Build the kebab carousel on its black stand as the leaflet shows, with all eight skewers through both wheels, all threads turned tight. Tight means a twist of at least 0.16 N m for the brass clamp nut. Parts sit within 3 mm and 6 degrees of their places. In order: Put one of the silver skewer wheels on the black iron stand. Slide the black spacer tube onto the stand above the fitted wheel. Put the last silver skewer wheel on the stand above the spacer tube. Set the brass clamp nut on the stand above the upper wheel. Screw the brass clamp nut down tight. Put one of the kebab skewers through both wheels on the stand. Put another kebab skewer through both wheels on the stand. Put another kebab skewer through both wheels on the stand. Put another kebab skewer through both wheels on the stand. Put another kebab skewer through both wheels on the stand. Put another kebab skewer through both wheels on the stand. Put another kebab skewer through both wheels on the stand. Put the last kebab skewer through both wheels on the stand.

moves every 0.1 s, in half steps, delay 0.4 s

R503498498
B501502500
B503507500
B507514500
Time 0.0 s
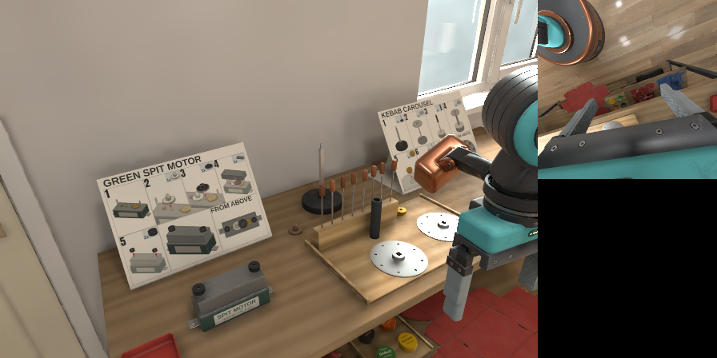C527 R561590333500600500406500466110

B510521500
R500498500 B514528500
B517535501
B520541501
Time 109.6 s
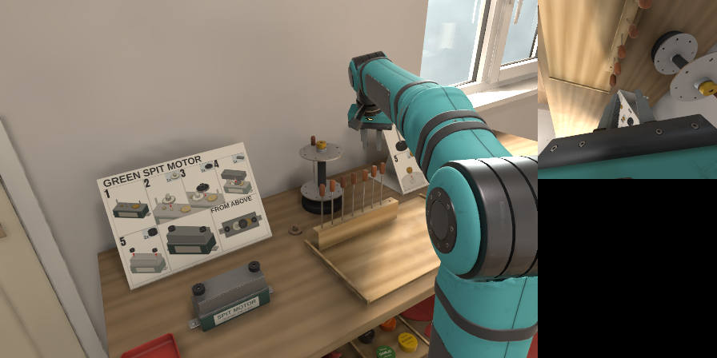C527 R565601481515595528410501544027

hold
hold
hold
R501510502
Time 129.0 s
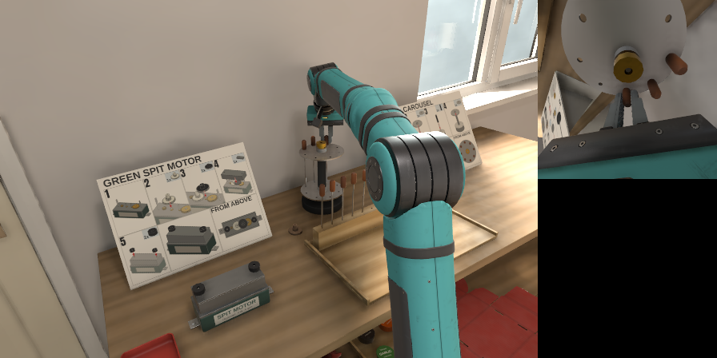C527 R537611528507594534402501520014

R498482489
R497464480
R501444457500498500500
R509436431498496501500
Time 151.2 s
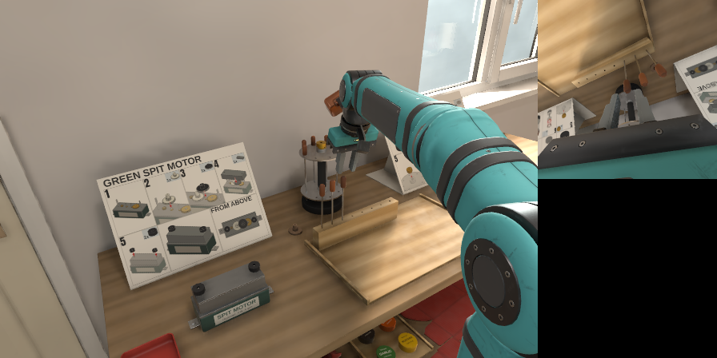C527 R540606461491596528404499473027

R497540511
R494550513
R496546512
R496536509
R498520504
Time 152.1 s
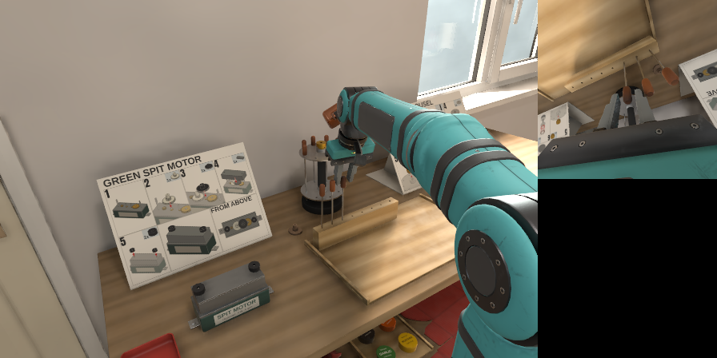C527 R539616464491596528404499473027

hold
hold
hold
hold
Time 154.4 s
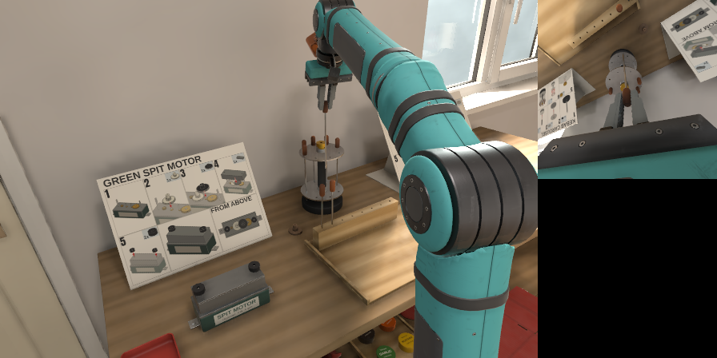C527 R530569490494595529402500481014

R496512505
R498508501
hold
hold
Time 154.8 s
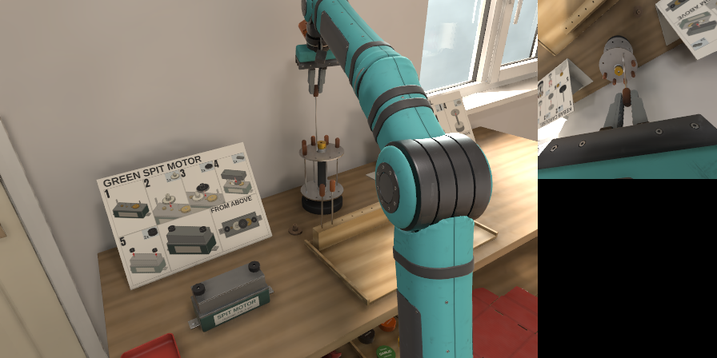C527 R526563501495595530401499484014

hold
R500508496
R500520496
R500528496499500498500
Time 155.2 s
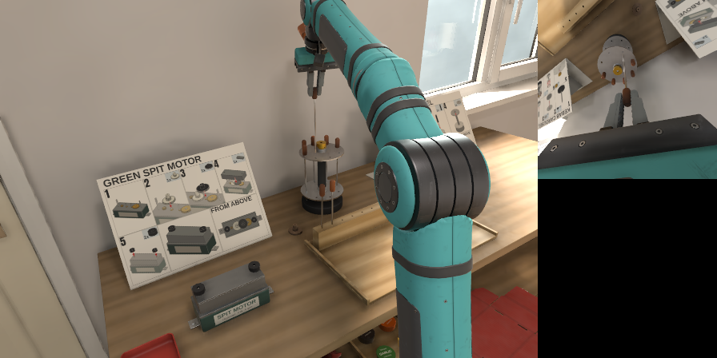C527 R525565502495595531401499485014

R498528497
R499522498
R499512498
hold
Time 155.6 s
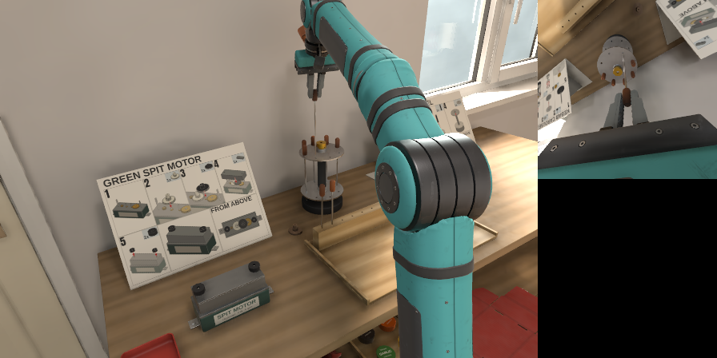C527 R525567502495595531401499485014

R500500496
hold
hold
hold
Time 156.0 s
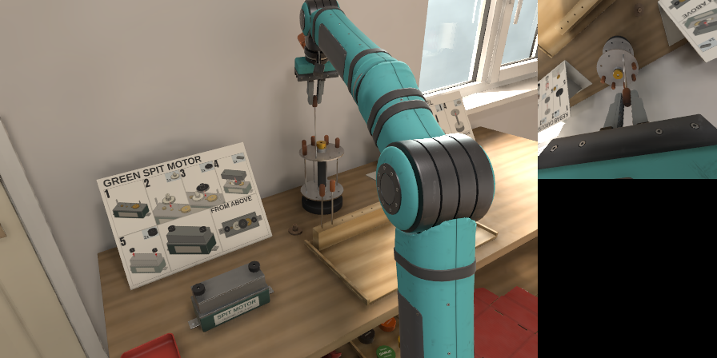C527 R525571502495595530401500485014

R499514498
R499536498
R499568498501500502500
R499596498
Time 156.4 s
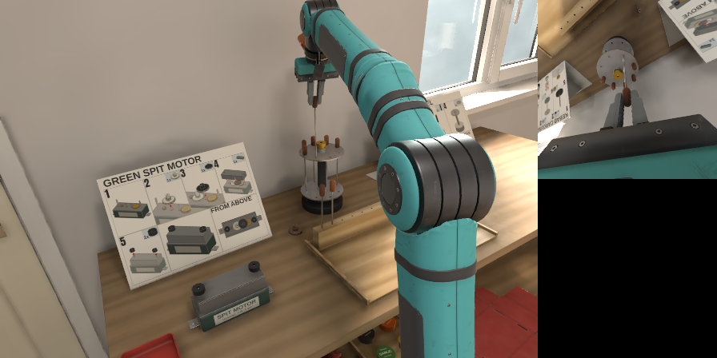C527 R525571502495595530401500485014

R500614496
R501622497
R501610497
R501592497503502501500
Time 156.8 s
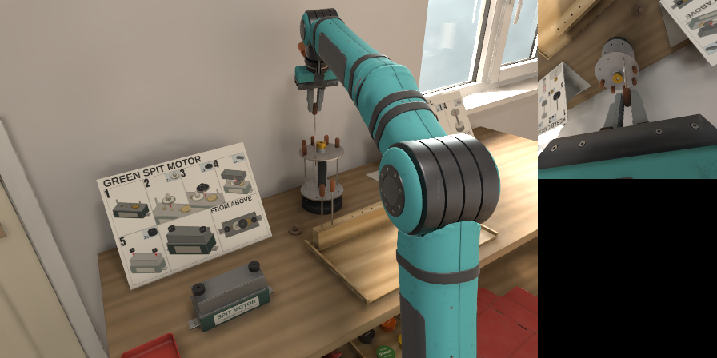C527 R525576502495595530401500485014

R500570496
R498556497
R498546497
R499540498
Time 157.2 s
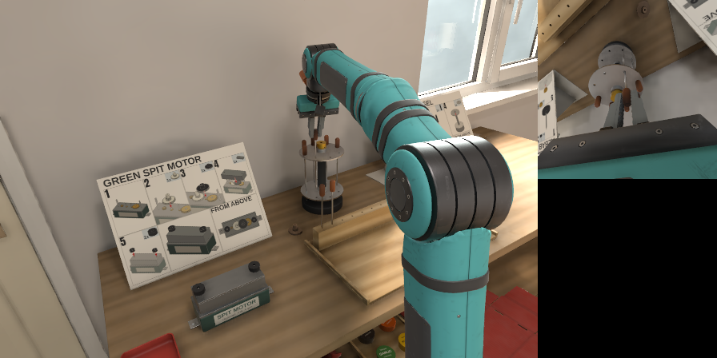C527 R525598502495595530401499485014

R499528498
R501516497
hold
hold
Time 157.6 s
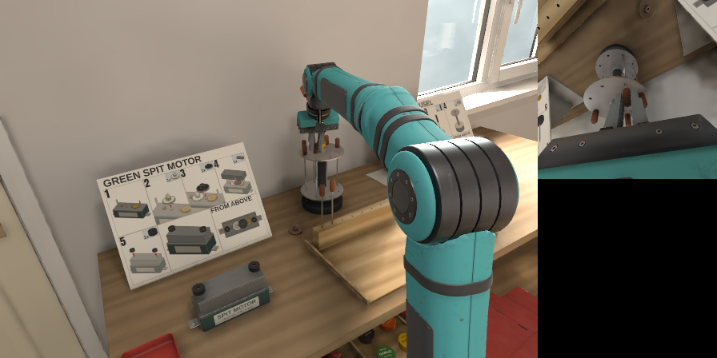C527 R525608502495595531401499486014

hold
R499498498500500500513
hold
hold
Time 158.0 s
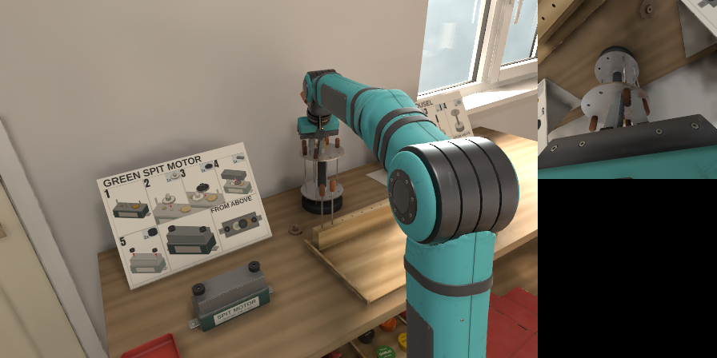C527 R525611502495595531401499485014

hold
R501494497
R500482493
R502466485
R506448464
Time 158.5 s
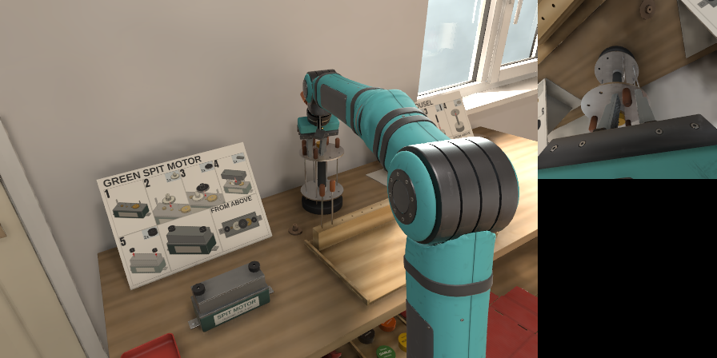C527 R525611502495595531401499486027

R508438441499504498500
R511446408499508498500
R515462384497512499500
R516480367497514499500
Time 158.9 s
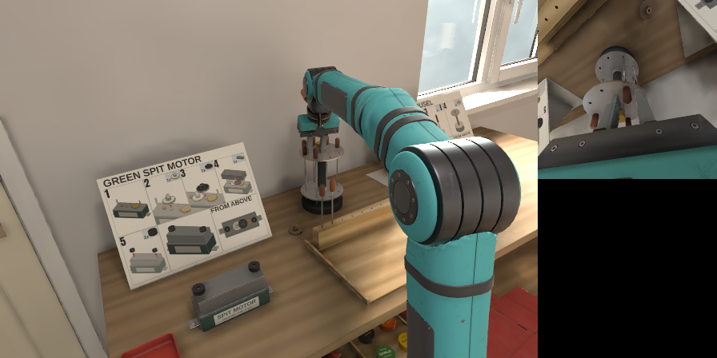C527 R525609501495595531401499485027

R519488364497514499500
R517498365497514499500
R517506372496514500500
R514518394496512500500
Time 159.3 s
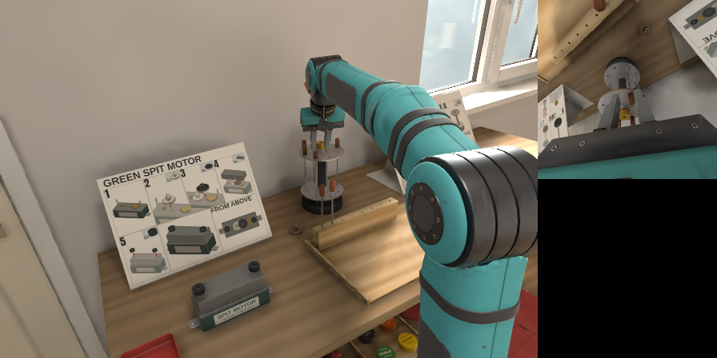C527 R527600486496595531400499490027

R512528424497510499500
R509530457
R504526481
R502516492
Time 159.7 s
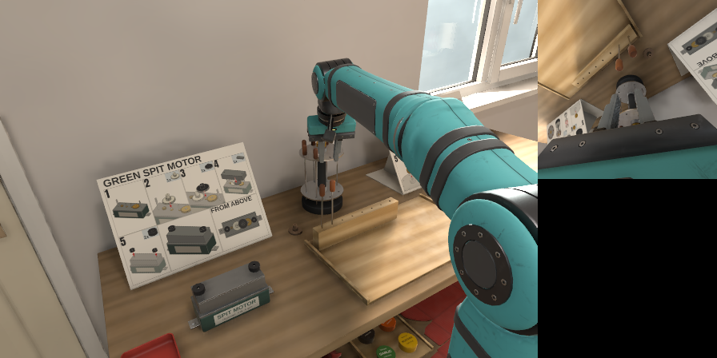C527 R530601464499595530400499498027

R501508497
hold
hold
hold
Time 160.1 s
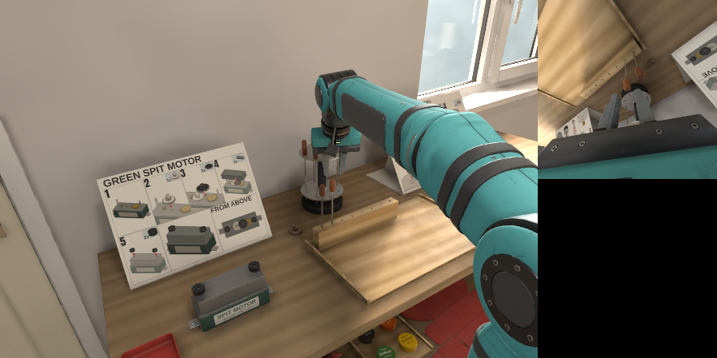C527 R532605457500596529400500502027

hold
R499510503
R500524507
R500542512
R500552514
R500546512
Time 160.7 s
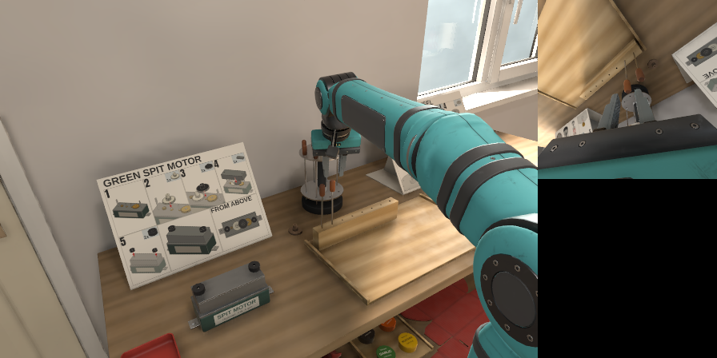C527 R532606457500596529400500502027

R501534509
R500518504
R501508502
hold
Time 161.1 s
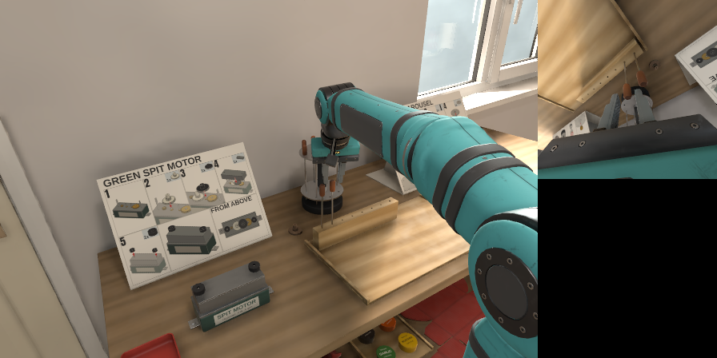C527 R532613459500596529400500502027

hold
hold
R501498497500500500473
hold
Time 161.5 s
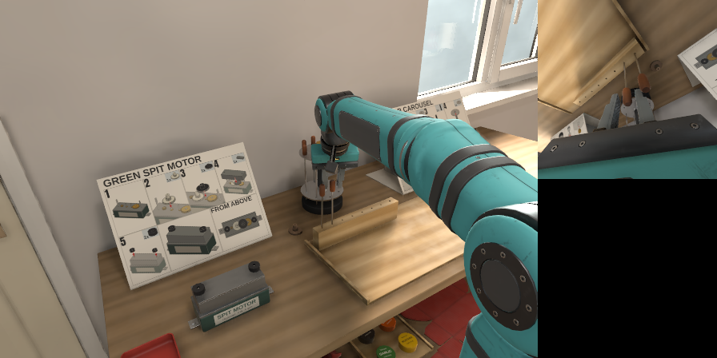C527 R532617460500596529400500502027

hold
hold
hold
hold
R499482498
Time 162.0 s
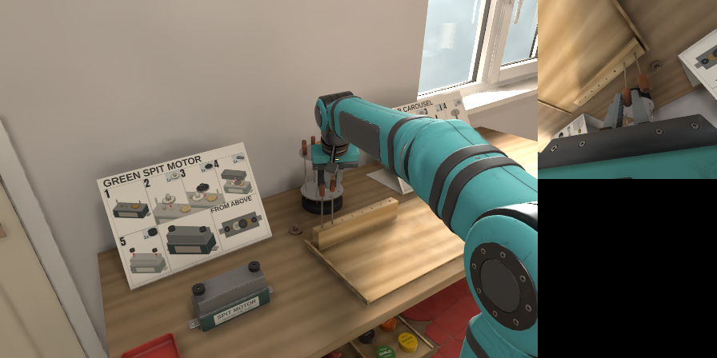C527 R532617460500596529400500502014

R500462500
R500432500
R502406499
R503384501
R503370505
R508370524
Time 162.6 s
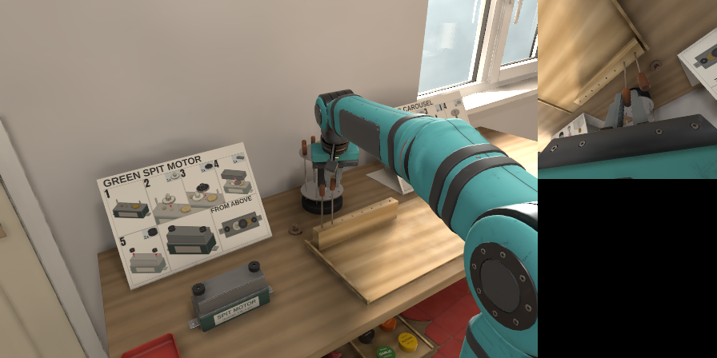C527 R532615460500596529400500502014

R513378548500498500500
R521398576
R526416599500496500500
R529430611502496499500
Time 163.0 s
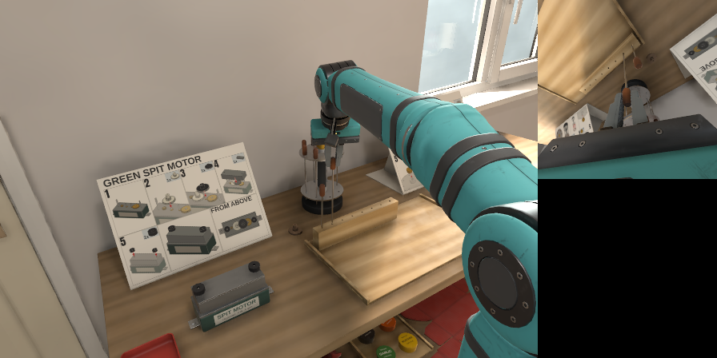C527 R532598461500596529400500502014

R532434616502496499500
R532436616502496499500
R532436616502494499500
R530440613
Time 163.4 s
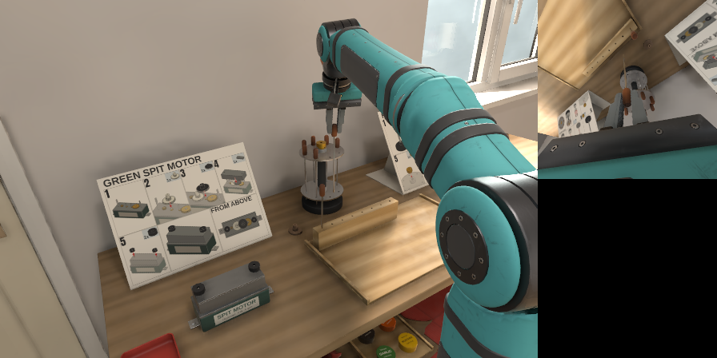C527 R535580471500596528400500500014

R528446605502496499500
R523466587502498499500
R517488565502498499500
R510506539502498499500
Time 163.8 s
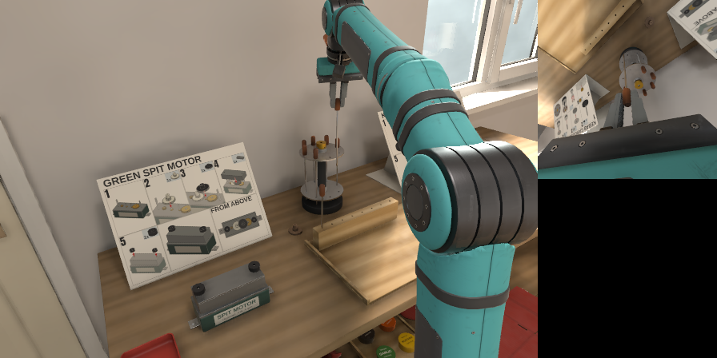C527 R539570488499596529400500498014

R504512518
R501510506
R500508500
hold
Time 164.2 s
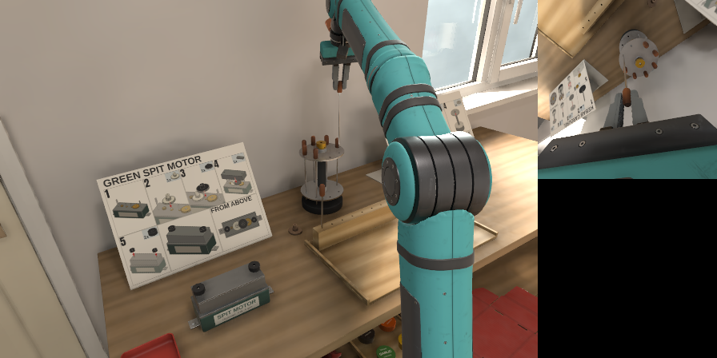C527 R544563506499596529400500496014

hold
hold
hold
R498508497
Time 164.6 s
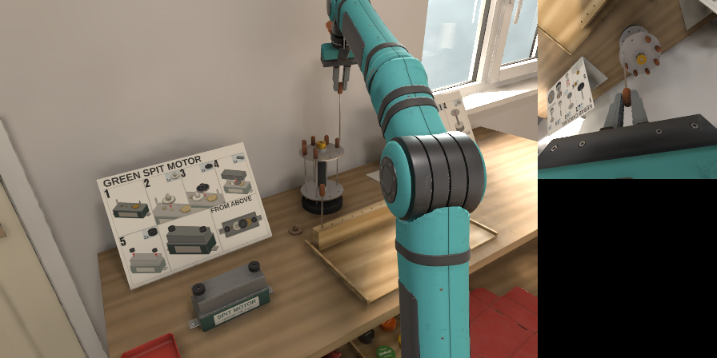C527 R545565509499595530400501495014

R496518498501500502500
R495526496
R497524495
R498518497
R498512497
